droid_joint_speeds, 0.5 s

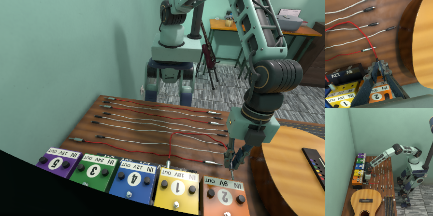R joints -27 57 -12 66 9 50 21, 664 224 107, 15 -1 -99, 9 100 0, 13. Torso joints 398. Base. Camera 908 25 545, -72 -6 -69, -9 100 1

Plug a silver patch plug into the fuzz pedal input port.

[0.04, 0.08, 0.00, -0.16, 0.00, 0.08, -0.01, 1.00, 0.000, 0.000, 0.000, 0.000]
